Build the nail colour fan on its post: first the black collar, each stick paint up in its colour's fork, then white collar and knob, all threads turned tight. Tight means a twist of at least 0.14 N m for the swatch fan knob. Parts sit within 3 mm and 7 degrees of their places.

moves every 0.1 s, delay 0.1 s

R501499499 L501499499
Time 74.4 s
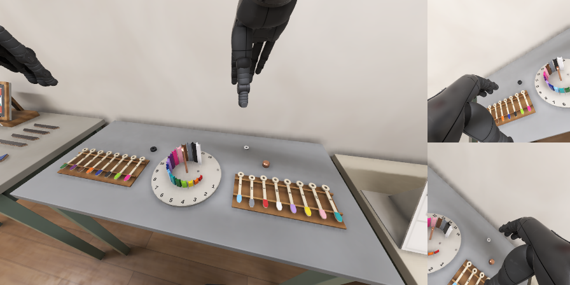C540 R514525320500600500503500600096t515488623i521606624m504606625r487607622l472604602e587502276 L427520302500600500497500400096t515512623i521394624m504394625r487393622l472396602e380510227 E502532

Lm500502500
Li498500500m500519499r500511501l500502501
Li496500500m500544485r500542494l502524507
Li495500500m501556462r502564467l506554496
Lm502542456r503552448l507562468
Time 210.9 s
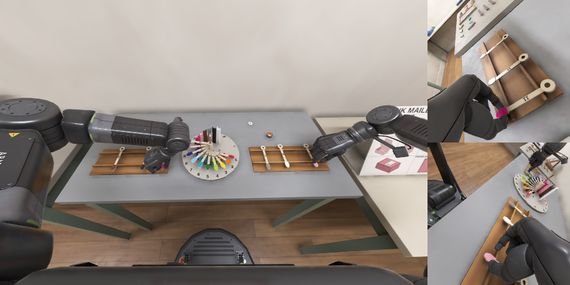C551 R608624327500600500400500491009t515530624i515564626m506543574r490540566l478539560e635553260 L449630324500600500600500503003t515467624i516442625m506456567r491460559l480462555e406555304 E500549

L500462500500513500500e498459497
Re500500500 L501455502500526500500e496447492
L503453503500538500500e489451486
L505457505500543500500e485464482
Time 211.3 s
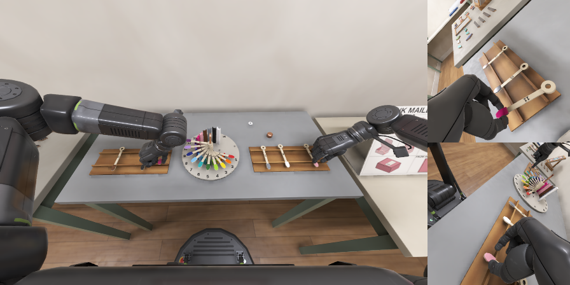C551 R608624327500600500400500491009t515530624i515564626m506543574r490540566l478539560e635553260 L450615324500600500598500480003t515467624i516442625m506456567r491460559l480462555e404538301 E500549

L508461509500545500500e482473480
L511463513500546500500e479478478
L516469518500546500500e481489481
L520474522500546500500
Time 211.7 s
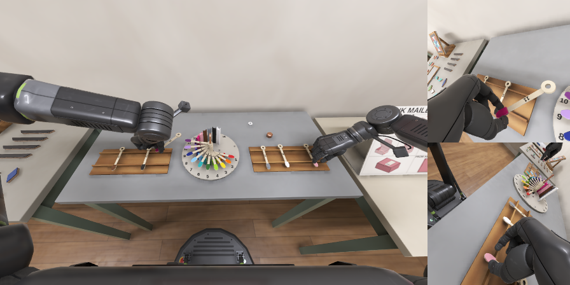C551 R608624327500600500400500491009t515530624i515564626m506543574r490540566l478539560e635553260 L453602328500600500575500434003t515467624i516442625m506456567r491460559l480462555e398530295 E500549

L524482526500546500500
L526488528500546500500
L526495529500545499500
L527498530500545499500e495507499
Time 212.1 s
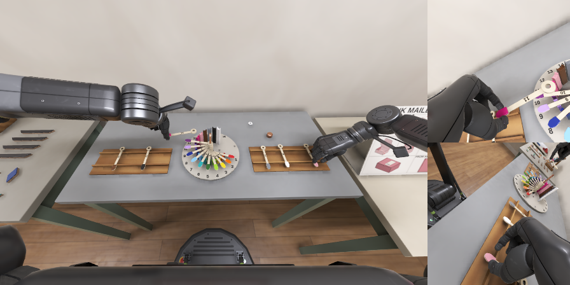C551 R608624327500600500400500491009t515530624i515564626m506543574r490540566l478539560e635553260 L462594337499600500523500403003t515467624i516442625m506456567r491460559l480462555e393530291 E500549

L528500532500544499500e502508505
L528501531500540499500e510506511
L525504527500527499500
L519505520
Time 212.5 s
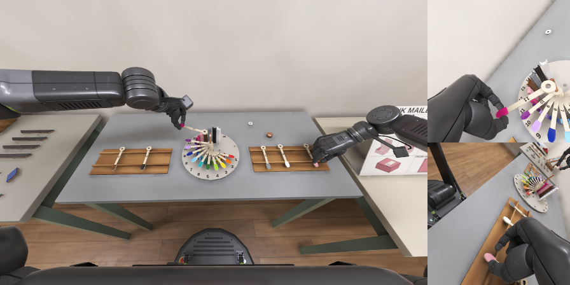C551 R609624327500600500400500491009t515530624i515564626m506543574r490540566l478539560e635553260 L473594349499600499466499406003t515467624i516442625m506456567r491460559l480462555e394532292 E500549

L510507511500503499500
L503505503
hold
L498501498
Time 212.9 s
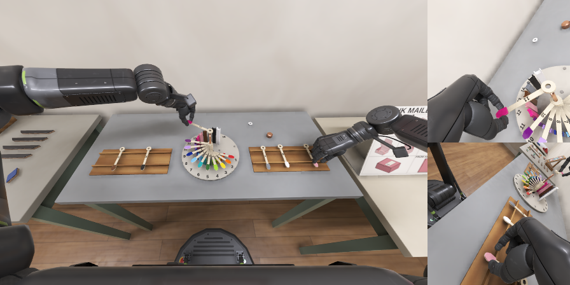C551 R608625327500600500400500491009t515530624i515564626m506543574r490540566l478539560e635553260 L478596355500600500456499410003t515467624i516442625m506456567r491460559l480462555e398534296 E500549

hold
hold
hold
L499501499
L499504499
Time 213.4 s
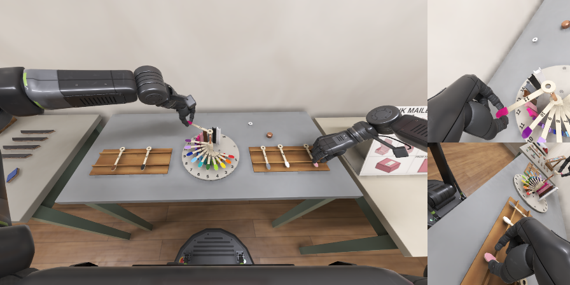C551 R608625327500600500400500491009t515530624i515564626m506543574r490540566l478539560e635553260 L478597355500600500456500410003t515467624i516442625m506456567r491460559l480462555e398534296 E500549

L499506499
L499506499
L499505499
L500504499
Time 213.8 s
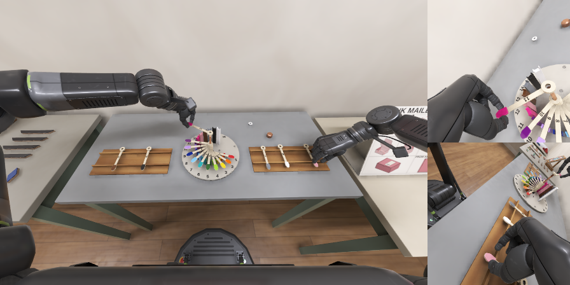C551 R608625327500600500400500491009t515530624i515564626m506543574r490540566l478539560e635553260 L478599355500600500456500410003t515467624i516442625m506456567r491460559l480462555e398536296 E500549

L500503499
L499501499
hold
hold
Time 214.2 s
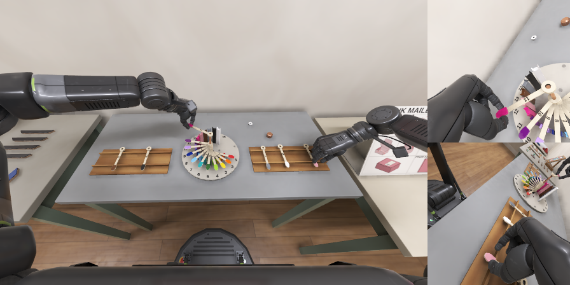C551 R608625327500600500400500491009t515530624i515564626m506543574r490540566l478539560e635553260 L478601355500600500456500410003t515467624i516442625m506456567r491460559l480462555e398536297 E500549

hold
R499504499t500498500i500502500 L499510499
R499508499 L500521499
R499512499 L500530499500501500500e502514505
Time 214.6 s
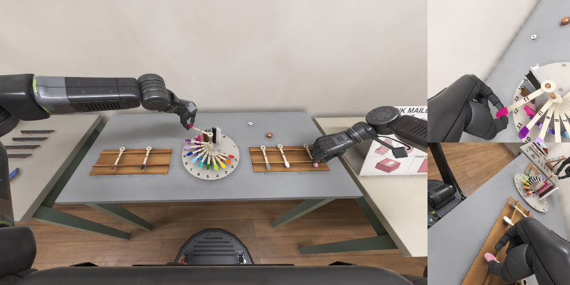C551 R608626327500600500400500491010t515529624i515565626m506543574r490540566l478539560e635554260 L478603355500600500456500410003t515467624i516442625m506456567r491460559l480462555e398537297 E500549

R499511500 L499529499e503511505
R499508499 L499521499e503508503
R499503499 L499512499e501508502
R499500499 L499504499e501503501
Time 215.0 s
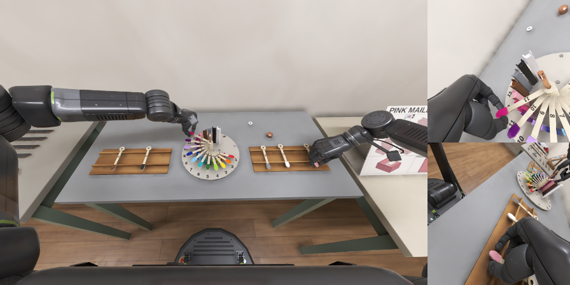C551 R608630327500600500400500491011t515528624i515565626m506543574r490540566l478539560e635555261 L478613355500600500455499411003t515467624i516442625m506456567r491460559l480462555e399541298 E500549

Le501502501
hold
hold
hold
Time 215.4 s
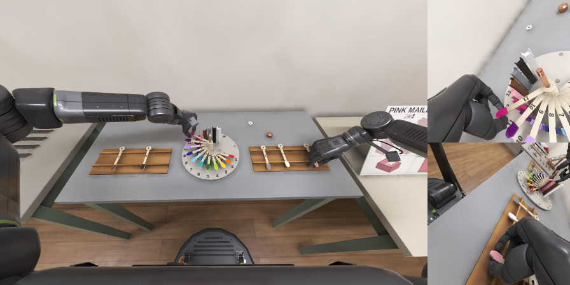C551 R608630327500600500400500491011t515528624i515565626m506543574r490540566l478539560e635555261 L478613355500600500455500411003t515467624i516442625m506456567r491460559l480462555e399542299 E500549

L499499499
Rt500503500i500497500 Lt501492497i501508497l500501500
Rt500506500i500494500 Lt500497499i500503499
Lt500501500i500499500l500499500
Rt500505500i500494500 L499499498t500501500i500499500l500499500
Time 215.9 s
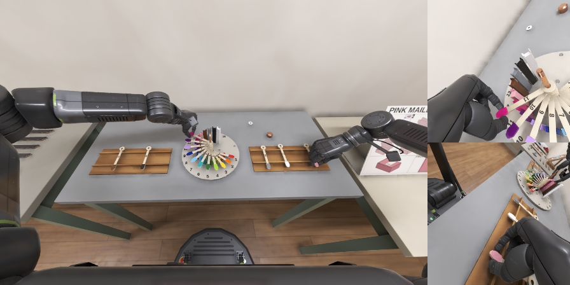C551 R608630327500600500400500491005t515532624i515561626m506543574r490540566l478539560e635555261 L478613355500600500455500411005t514468624i516441625m506456567r491460559l480463555e399542299 E500549

Rt500501500i500498500 Lt500502500i500498500
Rt501505498i501494498m500500499l501500499
Rt501510497i502490496m500500497r500500497l501500497
Rt501513496i502488495 Li499498500m500500501r500500501l501500501
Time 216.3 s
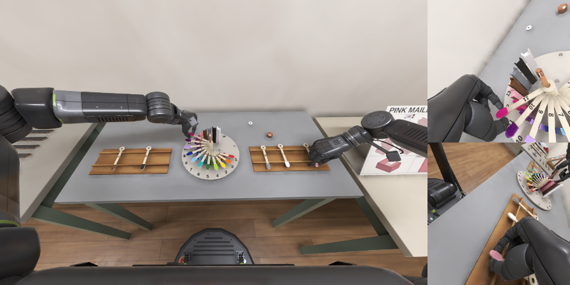C551 R608630327500600500400500491004t515532624i516559626m506543574r490540565l479539559e635555261 L478613354500600500455500411007t514470624i516439625m506456567r491460558l479462555e399542298 E500549

Ri502489496m500500497r500500497 Li499497500m500500502r500500502l500500502
Rt502513496m500500497r500500497l501501497 Lr499499504l500500503
Rm500500497 Lm500500502r499499504
Rm500500497r500500497 Lt501500501m500500502r500500504l500499503
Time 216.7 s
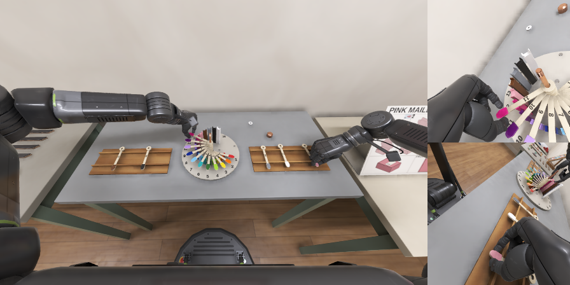C551 R608630327500600500400500491003t514533624i516559625m506544570r490540561l479539556e635555261 L478613354500600500455500411009t514470624i515437625m507456569r490460561l479462557e399542298 E500549

Rm500500497r500501497l500500498 Lm500500502r500501503l500499501
Lm500500502r500500502l500499501
Rm500500497r500501497l500500498 Lm500500502r500500502
Lm500500502
Rm500500498l501499501
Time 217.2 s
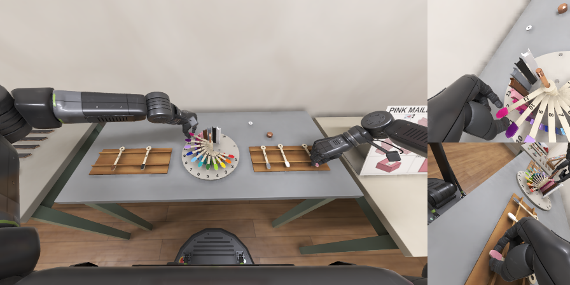C551 R608630327500600500400500491003t515533624i516559625m506544566r490541558l479540553e635555261 L478613354500600500455500411009t515470625i515436625m507456572r490460566l479461559e399542298 E500549

Rr500501499 Lm499500502
Rm500500499
hold
Rl501499501
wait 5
R499489499 L499495499
R499476499500501500500 L499489499
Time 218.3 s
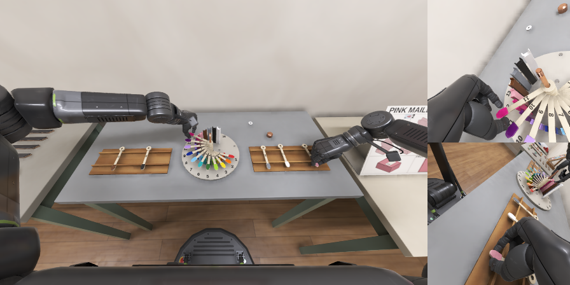C551 R608629327500600500400500491003t515533624i516559625m507544564r490542557l479538554e635555261 L478613354500600500455500411009t515470625i515436625m506456574r490460566l479461559e399542298 E500549

R495455501500506500500 L499481499
R489441502500512500500 L495478498500498500500
R477436505500522500500 L477483491500490500500
R466443507499530500500 L458493483500480500500
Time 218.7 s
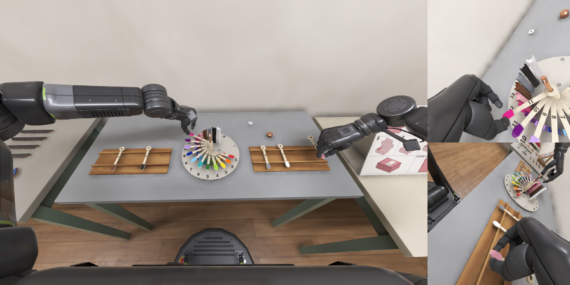C551 R606612328500600500400500501003t515533624i516559625m507544564r490542557l479538554e636552257 L477607354500600500457500410009t515470625i515436625m506456574r490460566l479461559e398540297 E500549

R453454511499536500500e503491487 L447501478500469500500e473501475
R445465513500537500500 L448506479500463500500e479501480
R442478515500537500500 L453508481500461500500
R441488516500536501500 L455509481500461500500
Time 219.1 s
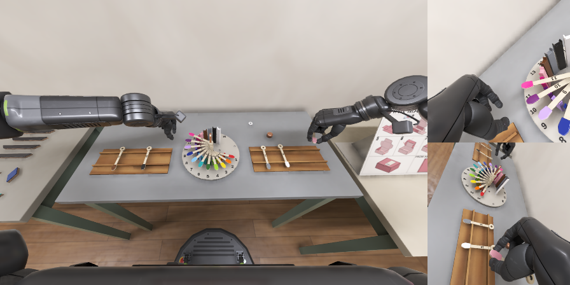C551 R589596333501600500411501546003t515533624i516559625m507544564r490542557l479538554e638549252 L459608347500600500496500400009t515470625i515436625m506456574r490460566l479461559e389539289 E500549

R442493516500534501500e492486524 L457507483500463501500
R443496514500533501500e488482532 L458508483500464501500
R444498514500532500500e483479540 L459508483499465501500
R445499514500532500500e478484547 L459509482499465500500
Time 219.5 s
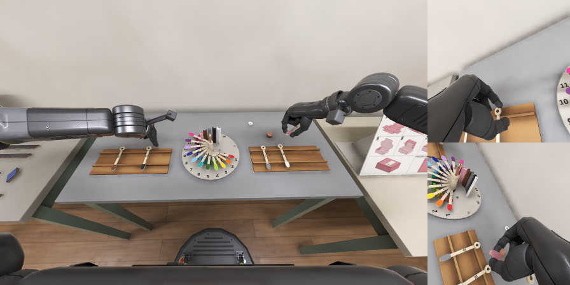C551 R567594338500600499440501580003t515533624i516559625m507544564r490542557l479538554e635545260 L442611340500600501544500410009t515470625i515436625m506456574r490460566l479461559e384542284 E500549

R445499514501532500500e470488554 L458508483499465500500
R442499515501534501500 L456508483500463501500
R437499517501537501500 L454509481500460501500
R436499518500538500500 L453510480500459501500
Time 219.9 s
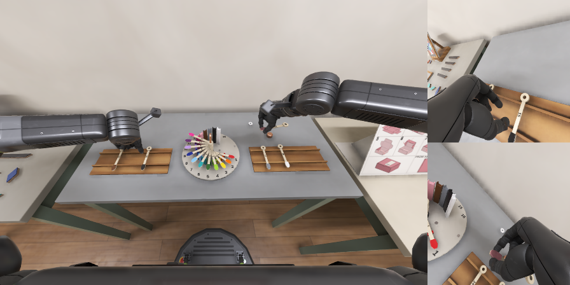C551 R545594344500600500479500598003t515533624i516559625m507544564r490542557l479538554e623539281 L426614333500600500581500441009t515470625i515436625m506456574r490460566l479461559e380545281 E500549

R435499517500538500500e417484561 L452510480499459500500e491507486
R435499517501538500500e409487552 L450512480499462500500e487505482
R435499516501538500500e404492541 L451513480500468500500
R436499516501538500500 L464515484500480501500i501500500
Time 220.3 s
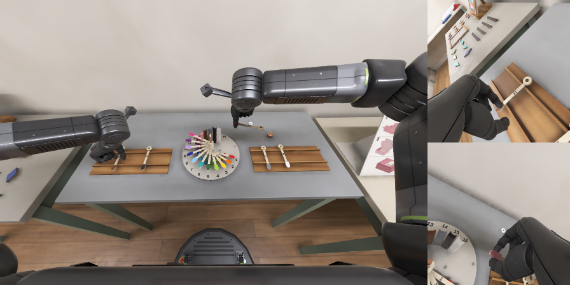C551 R520594351500600500529500596003t515533624i516559625m507544564r490542557l479538554e594533304 L407619326501600500599499490009t515470625i515436625m506456574r490460566l479461559e377547275 E500549

R435498515500536500500 L479515489500491501500
R435499516501530500500 L493511495
R437499516501523501500e412526501 Li499500500
R451502512501514501500e433529497
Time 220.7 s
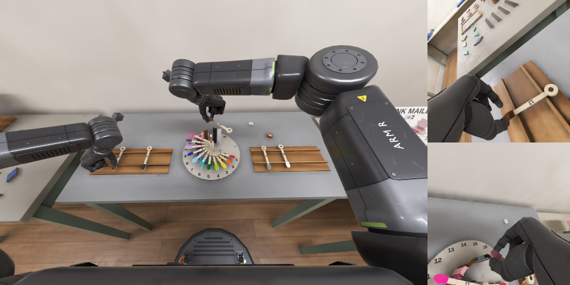C551 R495594358501600500567500574003t515533624i516559625m507544564r490542557l479538554e557536313 L399625322500600500600500503009t515470625i516436625m506456574r490460566l479461559e374550270 E500549

R469505507e457524496
R487504504e479510497
R497505501
hold
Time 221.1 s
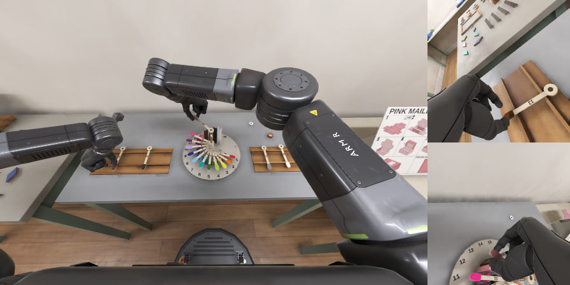C551 R484596361500600500574500568003t515533624i516559625m507544564r490542557l479538554e538544312 L400624322500600500600500503009t515470625i515436625m506456574r490460566l479461559e375550270 E500549

hold
hold
hold
hold
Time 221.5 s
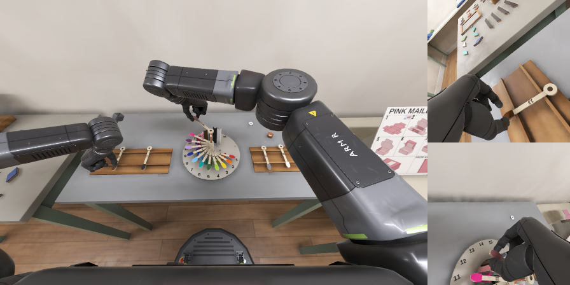C551 R483597361500600500573500568003t515533624i516559625m507544564r490542557l479538554e538544312 L400625322500600500600500502009t515470625i515436625m506456574r490460566l479461559e374550270 E500549

L502498499
R503499499 L503498499
hold
hold
hold
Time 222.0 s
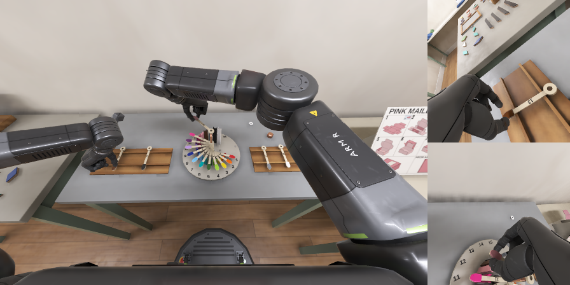C551 R484597361500600500573500568003t515533624i516559625m507544564r490542557l479538554e539544312 L400624322500600500600500503009t515470625i515436625m506456574r490460566l479461559e375550270 E500549

R500501498
R500504497
R500506497
R501506498
R502505499
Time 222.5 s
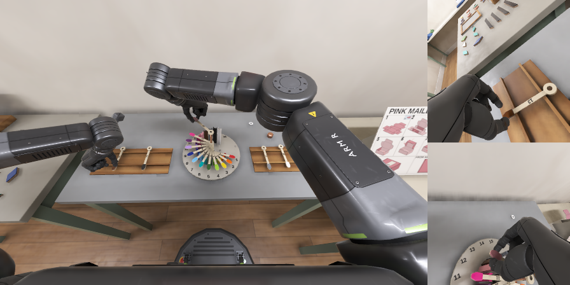C551 R484599360500600500573500568003t515533624i516559625m507544564r490542557l479538554e539546312 L400624322500600500600500502009t515470625i515436625m506456574r490460566l479461559e375550270 E500549

R502504498
hold
R501500499
hold
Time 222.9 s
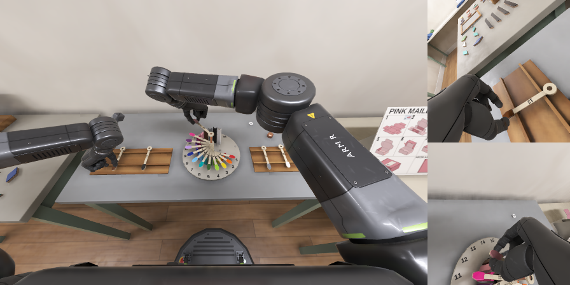C551 R484600360500600500573500568003t515533624i516559625m507544564r490542557l479538554e539546312 L400624322500600500600500503009t515470625i515436625m506456574r490460566l479461559e375550270 E500549

R501499499
hold
R501504499 L501501499t500502500i500498500
R502514499500501500500 L501505500500499500500
R502522499 L501510500
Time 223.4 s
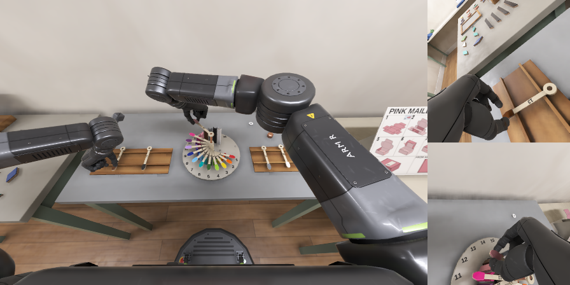C551 R484601360500600500573500568003t515533624i516559625m507544564r490542557l479538554e539547312 L400625322500600500600500503009t515470625i515436625m506456574r490460566l479461559e375550270 E500549

R502525499500501500500 L501511500
R501522499500501500500 L501509499
R501515499e497516499 L501505499
R501508499e498513499 L501503499
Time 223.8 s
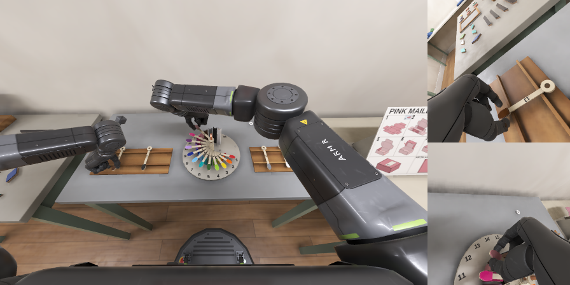C551 R484611360500600500574500567003t515533624i516559625m507544564r490542557l479538554e538554312 L400629322500600500600500503012t515472625i515434625m506456574r490460566l479461559e375552271 E500549

L501500499
hold
R501499499
hold
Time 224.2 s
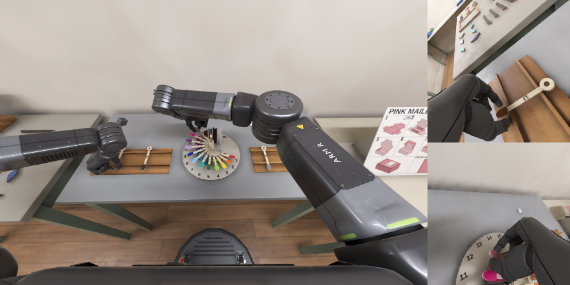C551 R484612360500600500575500567003t515533624i516559625m507544564r490542557l479538554e538556312 L400630322500600500600500503012t515472625i515434625m506456574r490460566l479461559e375552272 E500549

Rt501509497i501492497l500499501 Lt500496500i500502500
Rt500503499i500497499l500500501 Lt500494500i500504500
Rt500499500i500501500l500501500 Lt500494500
Rt500499500i500501500l500501500 Lt500495500i500504500
Rt500498500i500502500 Lt500495500i500504500
